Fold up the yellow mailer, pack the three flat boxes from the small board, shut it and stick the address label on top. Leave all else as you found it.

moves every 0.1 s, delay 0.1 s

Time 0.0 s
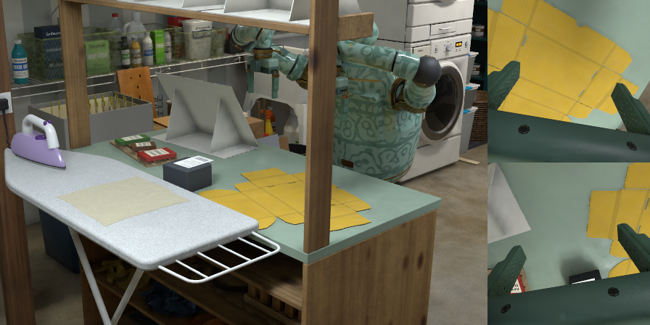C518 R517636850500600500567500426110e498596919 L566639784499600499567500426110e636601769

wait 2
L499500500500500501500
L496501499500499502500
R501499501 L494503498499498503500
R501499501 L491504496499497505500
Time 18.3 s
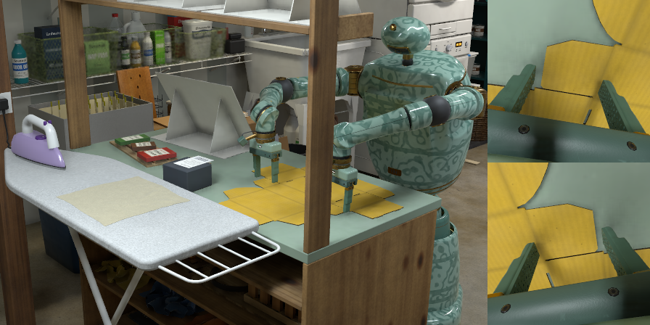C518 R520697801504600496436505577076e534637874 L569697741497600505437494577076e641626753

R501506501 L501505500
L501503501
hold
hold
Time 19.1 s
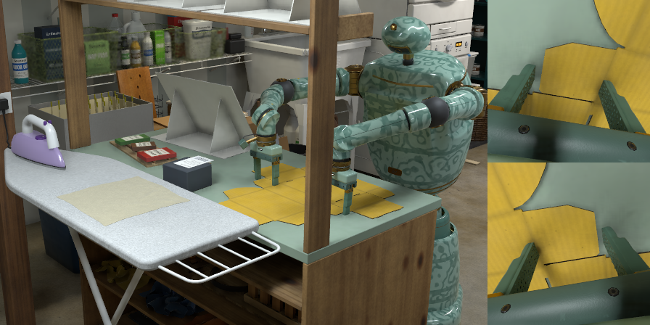C518 R520699801503600497436504577076e534639873 L569699741497600503436496577077e640628753

R503498496 L497499505
R502496497 L498497503
R502492498498500499500 L499492502
R503488498497500498500 L498488503502501502500
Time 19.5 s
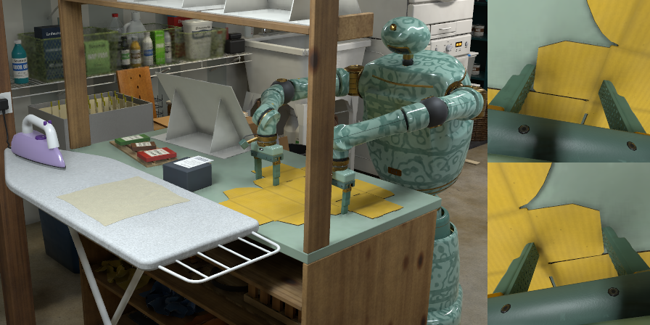C518 R521698799503600496437505577077e534638872 L568698742497600504436495577077e639628754

R504485497495500497500 L497485505505500504500
R505483496493500495500 L497483506507500506500
R506483495492500494500 L496483507508500506500
R506485494493500494500 L495484508508500506500
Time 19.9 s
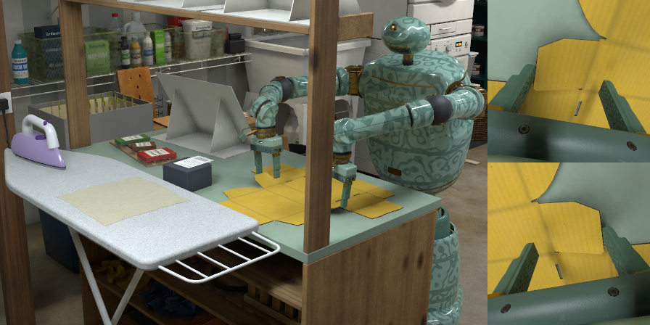C518 R521692799508599489437514577078e533637875 L567692743491599510437487577077e641626752

R505491495495500495500 L496490506
R504497497
L499501503502500501500
L499501503
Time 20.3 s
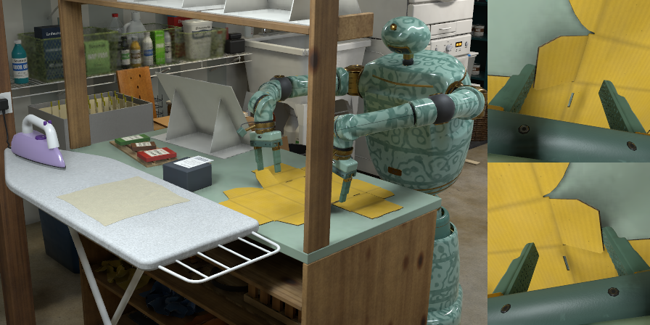C518 R522688798512598484438520576077e532636877 L566688744488598515438481576077e643625751

R502501500499499499493 L500501502502500501493
R496503506 L505502495
R492506512499500499488 L510507489501501501488
R490516514 L511517486
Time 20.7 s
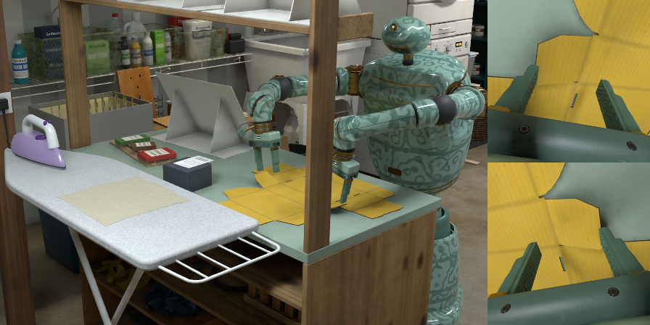C518 R521689800512598484438520576060e532637878 L568689742487598516438480576060e644625750

R493524510499500499486 L509523491501500501486
R498518503498500500500 L504517497500499502500
R501505498496501501486 L499505502500499504486
R504492497493501499500 L497492505502499507500
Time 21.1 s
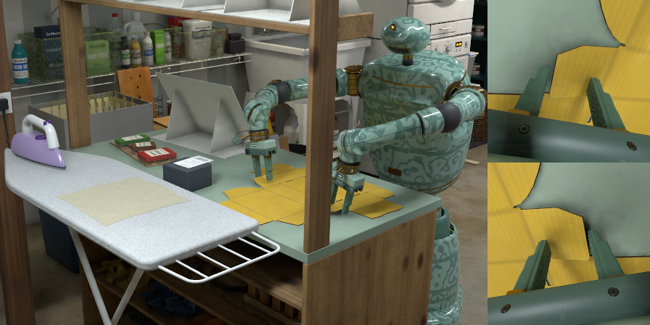C518 R518697803512598482438522576035e531641882 L570697738485598516438478575036e647630748

R509485493491500497495 L494484510505499509494
R514481486492500498500 L488480516504499507500
R520479478495500500500 L482479525501500504500
R520479475497501502500 L479479526499499503500
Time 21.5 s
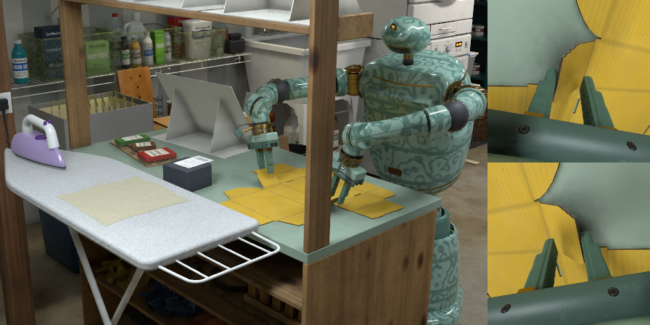C518 R521690799514595472440530574029e530641886 L567690742476595519439470573029e652628746

R521481474497501503500 L479481526498499504500
R523491474496501502500 L479491527499499504500
R522502474496501501500 L480503526500499504500e487500507
R519513477496501499500 L481513523501499504500
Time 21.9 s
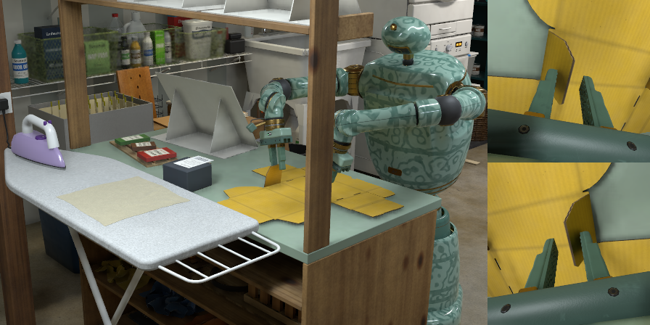C518 R530685788510594467440532573029e532639879 L558685754471594517440468573029e647625749

R516518481496500498500 L485518520503499503500
R511519487496500497500 L490518514504500503500
R507516493496500497500 L495515508503500503500
R503510497 L498510503502500502500
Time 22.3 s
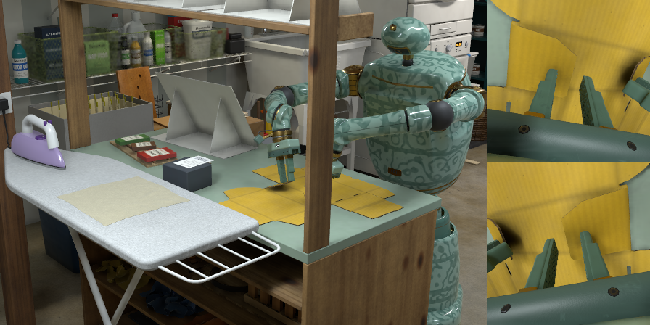C518 R536692780513592462441538572029e534645874 L552692761466592520441463572028e642629751

R501504499 L499505502
R500493500 L500493501
R500481502 L501480500
R499466506501500501500 L506466498499500499500
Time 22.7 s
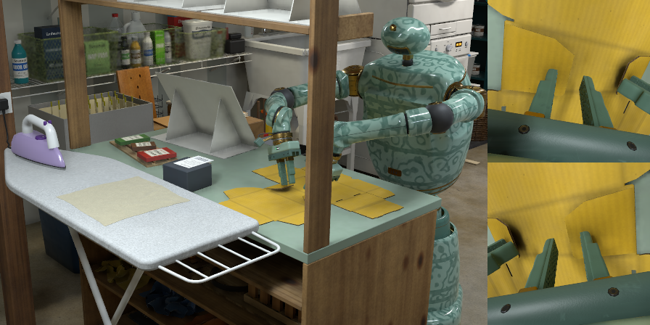C518 R537692780514591461442539571029e535647874 L552692762465591521442461571028e642631751

R498459514503500501510 L513459495498500498510
R495465533506500502500 L531465488497501495500
R491476552509499502513 L549476480496501492515
R489487561510499502500 L557486477495501490500
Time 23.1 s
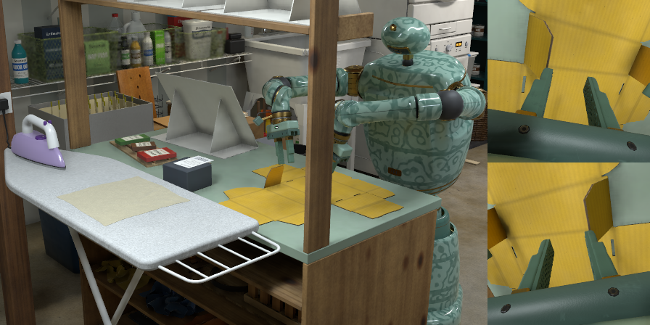C518 R535677790511594467441533573051e532637879 L561677757470594518440467573051e648621748

R489496564511499503514 L560496476495501490514
R489507564511499503500 L560508476496501490500
R490517561511499502511 L558517477496501490511
R492524550510499502500 L547524482495501491500
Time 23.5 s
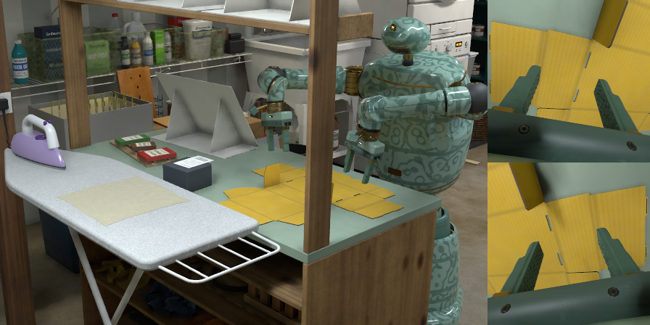C518 R529677818507598481438519576076e527632898 L587677747483598511437481575076e666615743

R494526537509499502500 L535526487496502492500
R496522526508499502500 L524522491497501492500
R497516518507499502500 L517516493497500493500
R499508510 L509508497
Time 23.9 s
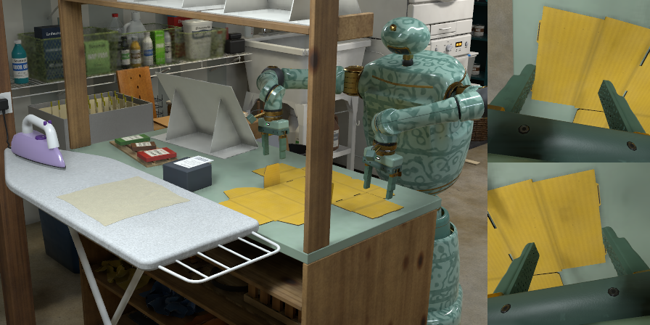C518 R527687832504600493437507577076e527633909 L601687741495600506436492577076e675617740

hold
hold
hold
R499513501501500499500 L501513499499501500500
R499525502501501499500 L502524499e497507499
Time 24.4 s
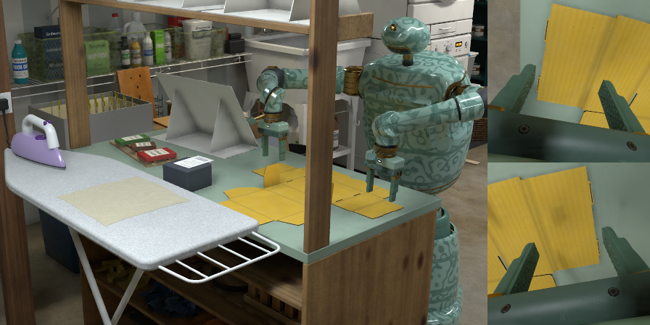C518 R526688834503600495437505577076e527634909 L602688741497600505436494577076e675617740

R499524501 L502523499e497507499
R500515501 L501515500e497507499
R502509500 L500510502e497507499
R503505498 L498505503
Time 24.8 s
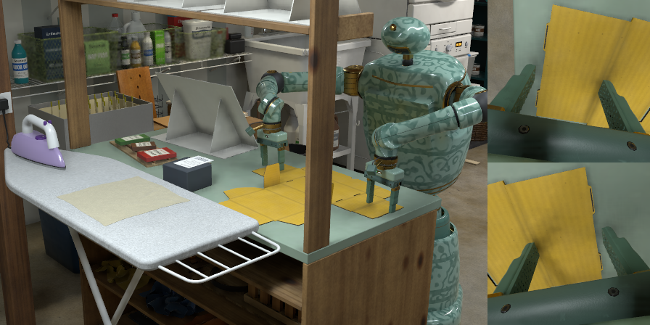C518 R526698834504600497437505578076e527638909 L603698740497600504437495578076e673620740

R504502497 L497502504
R505501496 L497500505500501500500
R504499496 L498498503
R503497497 L499496502
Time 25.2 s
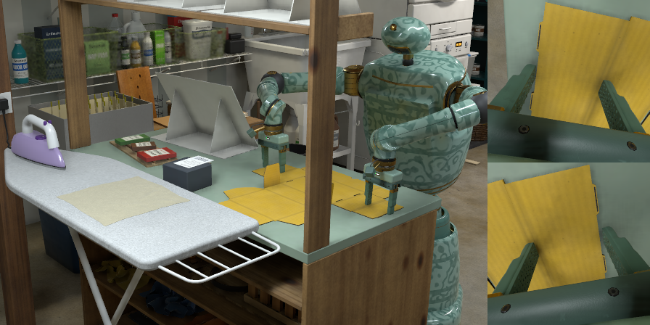C518 R527699833503600497438504578077e527638908 L602699742497600504437495578076e672621740

R502492498 L499492502501500501500
R503487498497500498500 L499488503502500502500
R504484496495500496500 L497484504504500504500
R505482495493499495500 L496481506507500505500
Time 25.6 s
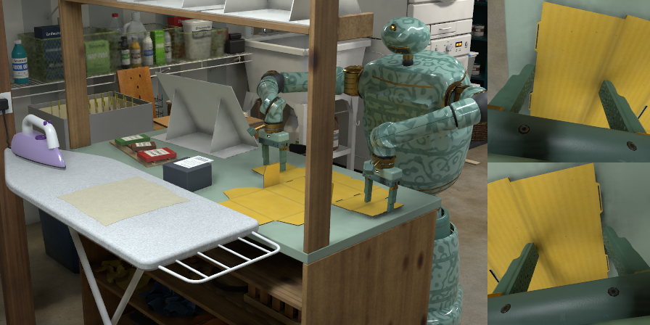C518 R527696832504600496438506578078e527638908 L601696742496600505437494578077e673620740

R506480492492499494500 L494480508508500506500
R507481491492500494500 L494481509507500506500
R506488493 L495488507505501505500
R504496496497499498500
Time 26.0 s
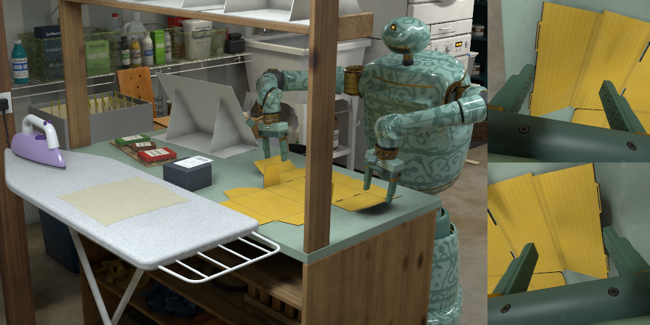C518 R529688831511598487439517577078e527636911 L600688744489599513438483576078e677619740

L498500503
hold
R502502499499500499492 L499501501502500501492
R497503506 L506503493
